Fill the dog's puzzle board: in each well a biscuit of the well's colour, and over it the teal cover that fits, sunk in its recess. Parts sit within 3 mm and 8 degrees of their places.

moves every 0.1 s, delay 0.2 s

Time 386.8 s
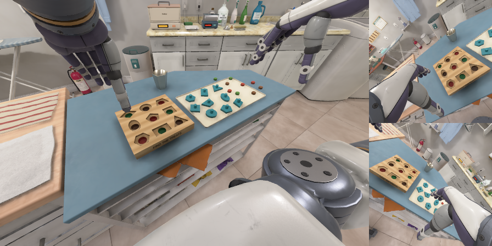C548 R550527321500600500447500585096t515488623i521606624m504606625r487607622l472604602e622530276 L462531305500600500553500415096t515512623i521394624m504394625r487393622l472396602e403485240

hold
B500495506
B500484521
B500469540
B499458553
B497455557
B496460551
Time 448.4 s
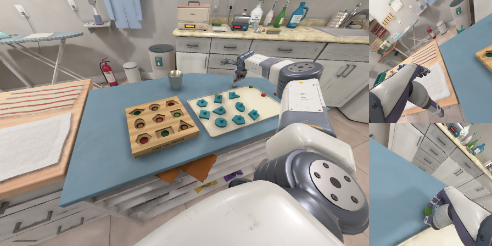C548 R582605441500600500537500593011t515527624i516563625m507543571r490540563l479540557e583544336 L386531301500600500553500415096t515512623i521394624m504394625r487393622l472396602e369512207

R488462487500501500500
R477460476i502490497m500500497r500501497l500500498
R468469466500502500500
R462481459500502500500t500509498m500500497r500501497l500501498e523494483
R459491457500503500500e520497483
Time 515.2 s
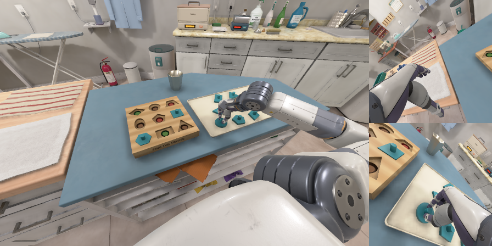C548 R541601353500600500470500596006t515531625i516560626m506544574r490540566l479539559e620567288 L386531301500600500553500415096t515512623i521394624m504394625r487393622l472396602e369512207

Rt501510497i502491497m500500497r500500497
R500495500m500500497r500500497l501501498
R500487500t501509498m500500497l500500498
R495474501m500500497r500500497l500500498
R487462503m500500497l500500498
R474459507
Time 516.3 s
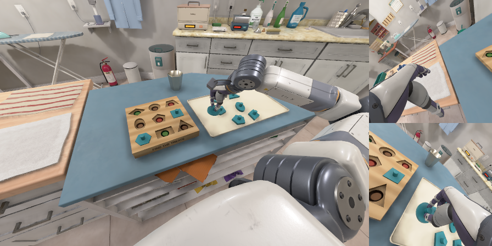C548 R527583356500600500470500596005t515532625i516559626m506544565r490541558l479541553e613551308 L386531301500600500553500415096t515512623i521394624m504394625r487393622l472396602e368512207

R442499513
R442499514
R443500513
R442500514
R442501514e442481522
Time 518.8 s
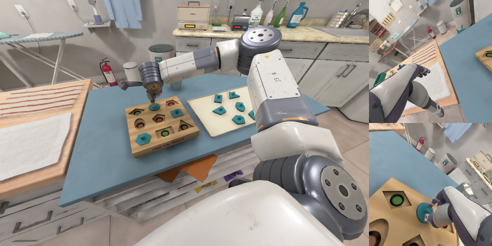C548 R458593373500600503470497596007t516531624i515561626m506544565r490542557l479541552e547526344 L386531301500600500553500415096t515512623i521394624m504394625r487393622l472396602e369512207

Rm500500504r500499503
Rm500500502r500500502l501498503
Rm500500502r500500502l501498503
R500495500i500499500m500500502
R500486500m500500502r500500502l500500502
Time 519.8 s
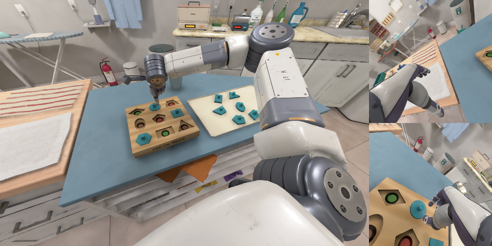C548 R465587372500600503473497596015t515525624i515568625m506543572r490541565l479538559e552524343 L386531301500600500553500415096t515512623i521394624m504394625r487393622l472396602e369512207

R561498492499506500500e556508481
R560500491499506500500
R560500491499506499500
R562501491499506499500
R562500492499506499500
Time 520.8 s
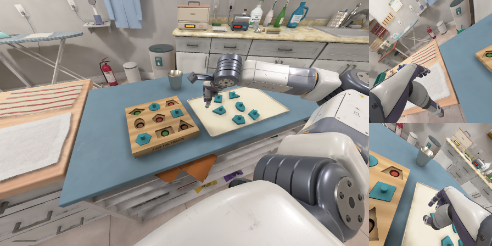C548 R524584363499600502493498600016t515525624i515568625m507544574r490540566l478539559e605543318 L386531301500600500553500415096t515512623i521394624m504394625r487393622l472396602e369511207

R560504491499506500500e522548449
R559509492499506500500e515547449
R557514492499505500500e510543448
R546519494500504499500e506531455
R529522496500503499500e503519468
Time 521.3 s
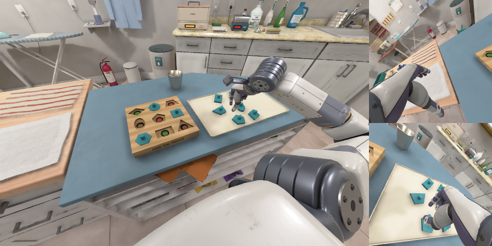C548 R554587358499600500503500600016t515525624i515568625m507544574r490540566l478539559e618566293 L386531301500600500553500415096t515512623i521394624m504394625r487393622l472396602e369512207

R512517498e501509483
R504510500
hold
R500500500
hold
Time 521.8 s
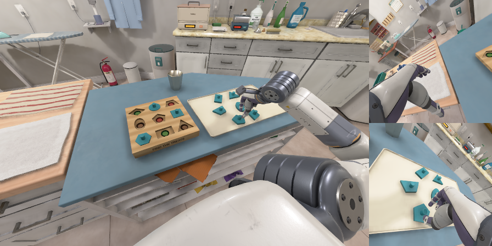C548 R565594357500600500506500600016t515525624i515568625m507544574r490540566l478539559e620575278 L386531301500600500553500415096t515512623i521394624m504394625r487393622l472396602e369511207

hold
hold
R499500501
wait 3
R500507500
R499513500t500505500i500496500
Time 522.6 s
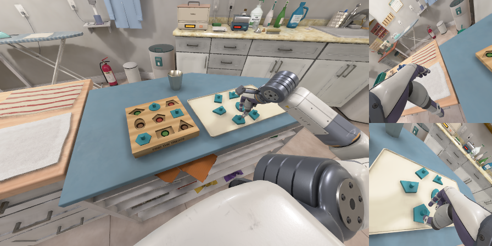C548 R565594357500600500506500600016t515525624i515568625m507544574r490540566l478539559e620575279 L386531301500600500553500415096t515512623i521394624m504394625r487393622l472396602e369511207

R499518499
R500516500t500505500i500496500e500505493
R500511500t500504500i500495500
Rt500504500
Rt499504500i500495500
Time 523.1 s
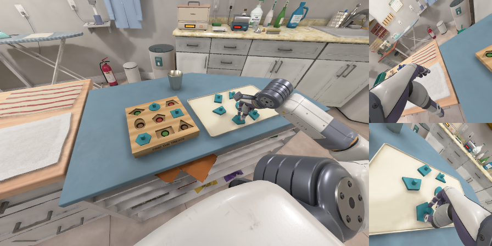C548 R564601357500600500506500600009t515530624i515564625m507544575r490540566l478539559e620576276 L386531301500600500553500415096t515512623i521394624m504394625r487393622l472396602e369511207

Rt499500500i500499500
Rt500504499i501495499m500500499
Rt501507498i501493498m500500497r500500497l501500497
hold
R500495500t501508498i501492498m500500497r500500497
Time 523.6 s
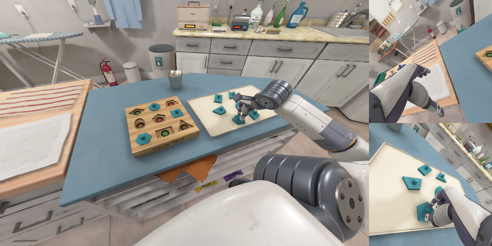C548 R564601357500600500506500600005t515532625i516561626m507544574r490540566l479539559e620576276 L386531301500600500553500415096t515512623i521394624m504394625r487393622l472396602e369512207

R500487500m500500497r500500497l500500498
R495474500t501508498m500500497r500500497l500500498
R486462499500499500500m500500497l500500498e498488526
R473459499m500500497r500501497l500501498e495480539
R459466498500498500500e493471546
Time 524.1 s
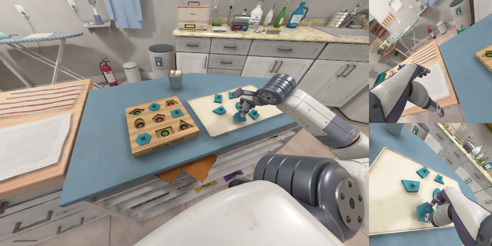C548 R563594357500600500506500600004t515533625i516560626m507544569r490540561l479539555e620575278 L386531301500600500553500415096t515512623i521394624m504394625r487393622l472396602e368512207

R448477498500497500500m500500497l500501498e491461549
R442486497500496500500e485457551
R440493497500496500500m500500498r499501499l500501499
R440497496499496500500
R440500496499496500500
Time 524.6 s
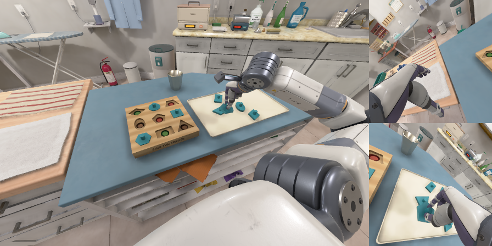C548 R541581356500600500501500600004t515533625i516560626m507544565r490541558l478541553e616560300 L386531301500600500553500415096t515512623i521394624m504394625r487393622l472396602e369511207

R440500497500497500500
R441500497500497501500
R440500497500496501500e448457537
R441500497500496501500
R441499497500496500500
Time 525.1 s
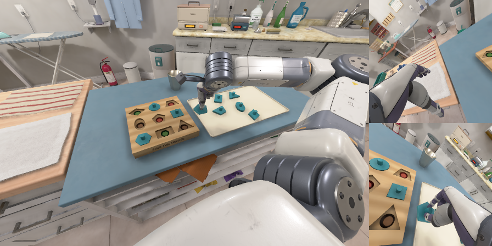C548 R512581354500600500496500600004t515533625i516560626m507544565r490542558l478541552e599536324 L386531301500600500553500415096t515512623i521394624m504394625r487393622l472396602e369511207

R440501496500497500500
R441503497500497501500
R441507497500496501500e441487517
R445511497500496500500e442492513
R455516497500497500500e452496509
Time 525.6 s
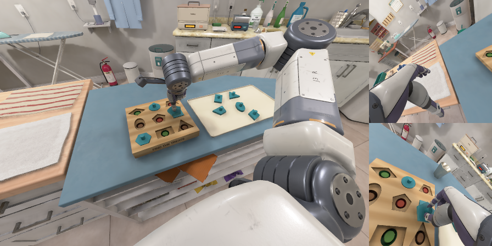C548 R482582353500600500490500599004t515533625i516560626m507544565r490542558l478541552e570521338 L386531301500600500553500415096t515512623i521394624m504394625r487393622l472396602e369511207

R471518498e469504507
R487515499e485505504
R497508500
hold
hold
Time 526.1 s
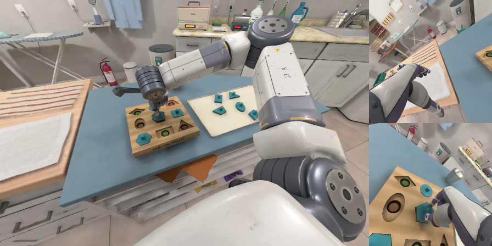C548 R466589352501600500487501599004t515533625i516560626m507544565r490542558l478541552e550520342 L386531301500600500553500415096t515512623i521394624m504394625r487393622l472396602e369512207

hold
R500503501
R500506501500501500500t502506498i501495498
R500510501t500502500i500498500
R500511500t500499500i500501500
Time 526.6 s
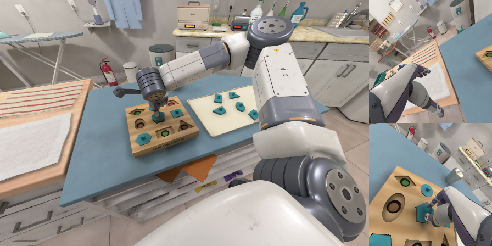C548 R466590353500600500487500599004t515533625i516560626m507544565r490542558l478541552e549521343 L386531301500600500553500415096t515512623i521394624m504394625r487393622l472396602e369512207

R500509500t499497500i499503500
R500505499t500495500i500505500
Rt500493499i500508499m500499503r500500503l501498502
Rt500495500i500505500m500498504r500500504l501498503
Rt500498500m500500507r500499503l500499502
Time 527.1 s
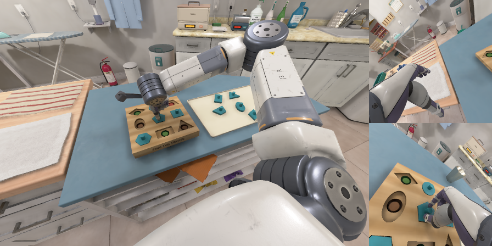C548 R466594352500600500487500599010t515529625i515564626m507544565r490542558l478541552e548523343 L386531301500600500553500415096t515512623i521394624m504394625r487393622l472396602e369512207

Rm499500506r500500502l500500502
Rm500500502r500500502l500500502
R500495501m500500502r500500502
R500486500m500501502r500500502l500500502
R509479506m500500502r500500502
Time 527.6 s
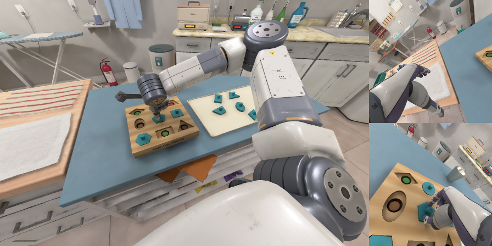C548 R466594352500600500487500599015t515525625i515569626m506543572r490541562l478539556e548523343 L386531301500600500553500415096t515512623i521394624m504394625r487393622l472396602e369512207

R526478516m500501501r500500502l501500502
R542484526
R551490531500501500500r500499501
R553496532r500499501l500500501e555513486
R552498532e553514483
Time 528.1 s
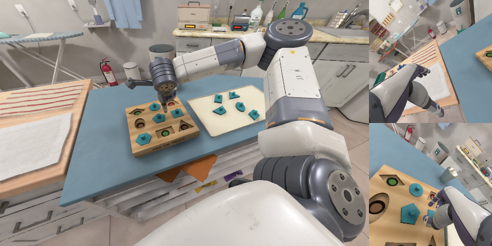C548 R477585359500600500488500599016t515526625i515568626m507544574r490541565l479539559e560522341 L386531301500600500553500415096t515512623i521394624m504394625r487393622l472396602e369512207

R551499532e550517481
R552500532500501500500e548520479
R552500532
R553500532
R552500532
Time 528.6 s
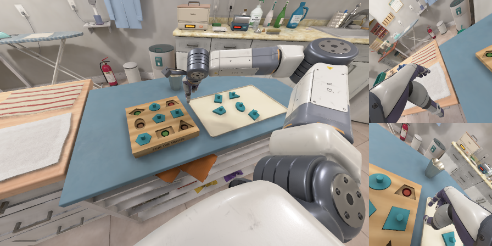C548 R503585375500600499489501599016t515526625i515568626m507544574r490540566l478539560e585529333 L386531301500600500553500415096t515512623i521394624m504394625r487393622l472396602e369512207

R552500532501501500500
R551501532
R551504531
R551509531
R548515529
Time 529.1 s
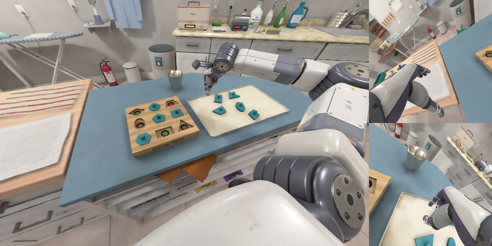C548 R529585390500600500490500599016t515526625i515568626m507544574r490540566l478539560e601540322 L386531301500600500553500415096t515512623i521394624m504394625r487393622l472396602e369512207

R539520524500501500500
R524521515
R511517507
R503509502
hold
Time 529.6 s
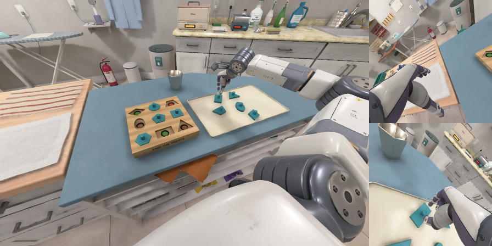C548 R547593401499600500490500600016t515526625i515568626m507544574r490540566l478539560e606546316 L386531301500600500553500415096t515512623i521394624m504394625r487393622l472396602e368512207

hold
hold
R500506500
R500513500t500506500i500493500
R500518500
R499517500i500493500
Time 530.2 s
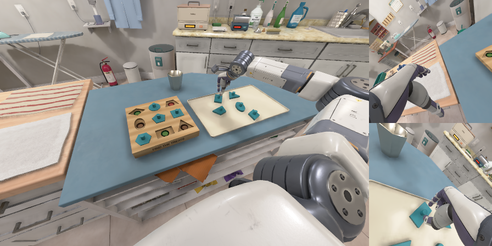C548 R548595402500600500490500600016t515526625i515568626m507544574r490540566l478539560e607546316 L386531301500600500553500415096t515512623i521394624m504394625r487393622l472396602e369512207

R500510500t500505500i501493500
Rt500505500i501493500
Rt500501499i500496499
R500501500t500505498i501493497m500500499r500500499l501500499
Rt501508497i502492496m500500497r500500497l501500497
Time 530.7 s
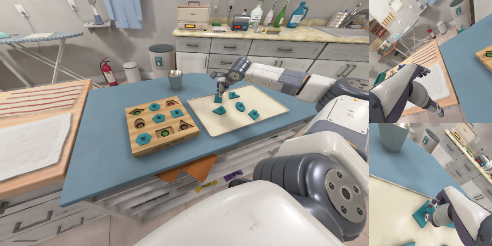C548 R548601402500600500490500600005t515532625i516560627m507544574r490540566l478539560e607547316 L386531301500600500553500415096t515512623i521394624m504394625r487393622l472396602e369511207

Rt501510497i501492497
Rt501509498m500500497r500500497
R500495499i501492498m500500497r500500497l500500498
R500486499m500500497l500500498
R496473496500501500500m500500497r500500497l500501498
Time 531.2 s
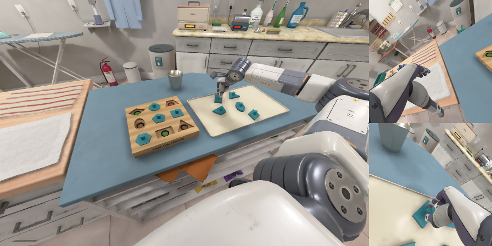C548 R548601402500600500491500600005t515532624i516559625m507544571r490540563l479539557e607547316 L386531301500600500553500415096t515512623i521394624m504394625r487393622l472396602e369511207

R489461491500504500500m500500497l501501498
R479459481500507499500
R469465470500511499500m500500497r500501498l500501498e491486508
R462477462500514500500
R458486459500516500500
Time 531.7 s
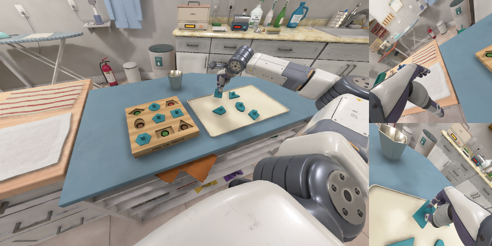C548 R544588398500600500495500600005t515532624i516559626m507544566r490540559l479540554e606545317 L386531301500600500553500415096t515512623i521394624m504394625r487393622l472396602e368511207

R457495458499516500500r500502499
R456499458499516500500
R456500458499516500500
R456501458500516500500e457471526
R456500457500516500500
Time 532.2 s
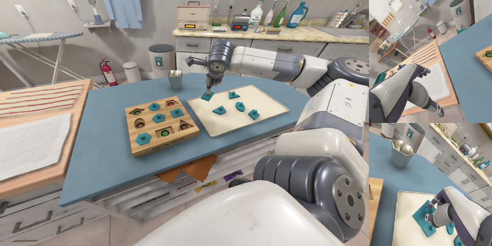C548 R524581379500600500521500598005t515532624i516559626m507544564r490542557l478541552e597536325 L386531301500600500553500415096t515512623i521394624m504394625r487393622l472396602e369511207

R456500458499516500500
R456500458499516500500e440473521
R455501457499516500500e433465514
R456501458499516500500e431460505
R456502457499516500500e427459497
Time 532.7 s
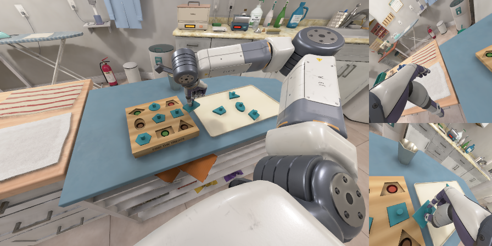C548 R502581358500600501546499589005t515532624i516559626m507544564r490543557l478541552e573523337 L386531301500600500553500415096t515512623i521394624m504394625r487393622l472396602e369511207

R458506458499516500500e429468493
R459512460500515500500e432483494
R467517468500512501500e445498497
R478519480499508501500
R491515491
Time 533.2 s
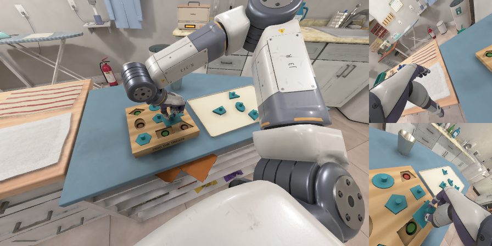C548 R481583338501600501568499573005t515532624i516559626m507544564r490543557l478541552e538507337 L386531301500600500553500415096t515512623i521394624m504394625r487393622l472396602e369512208

R498508497
R500502500500500500500
R500500500
hold
R500501500
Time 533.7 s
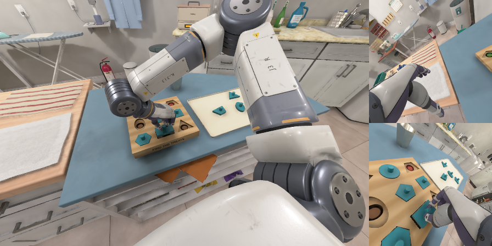C548 R475589332500600500573500568005t515532624i516559626m507544564r490543557l478541552e528510337 L386531301500600500553500415096t515512623i521394624m504394625r487393622l472396602e368512207

R500503500
R500506500500501500500t502506498i501494498
R500509500t500502500i500498500
R500511500t500499500i500501500
R500509500t500497500i500503500
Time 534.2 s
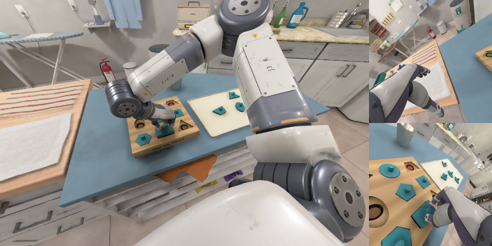C548 R475591332500600500574500568005t515532624i516559626m507544564r490543557l478541552e527510337 L386531301500600500553500415096t515512623i521394624m504394625r487393622l472396602e368512207

R500505500t500495500i500505500
Rt500493499i499509499m500499504r500498503l500498502
Rt500496500i499506500m500500504r500497504l501498503
Rt500499500m500500504r500497504l500499506
Rr500500505l500500504
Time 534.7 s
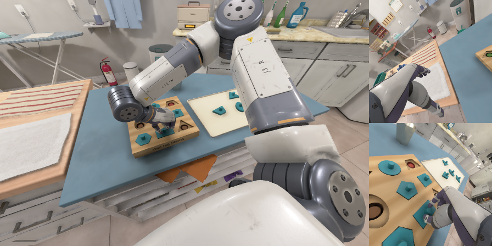C548 R475594332501600500574500567013t515527624i516565626m507544565r490542558l478541553e526512338 L386531301500600500553500415096t515512623i521394624m504394625r487393622l472396602e369512207

Rm499500502l500500503
R500495500m499500502r500501503l500500502
R500487500r500500502
R507481506500499500500m500500502
R521479517500498500500m500500502
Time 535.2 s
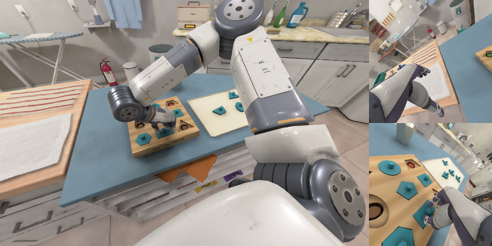C548 R475594332501600500574500567016t515526624i515569626m506544570r490540564l478539559e526512338 L386531301500600500553500415096t515512623i521394624m504394625r487393622l472396602e369512207

R534483527500497500500m500500502l501500500
R543489534500496500500m500500502e557499500
R545495537500496500500m500500502e559504499
R546498537500496500500m500500502e560510497
R544499536500496500500e557513495
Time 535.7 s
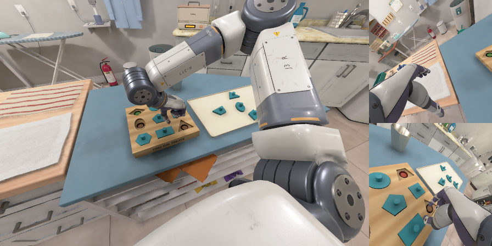C548 R486585341500600500571500570015t515526624i515569626m506543572r490540566l479539559e543509338 L386531301500600500553500415096t515512623i521394624m504394625r487393622l472396602e369512207

R545500537500496500500e555515491
R545500536501496500500
R545500536501497499500
R545500536501497499500
R544500537500496500500e546530485
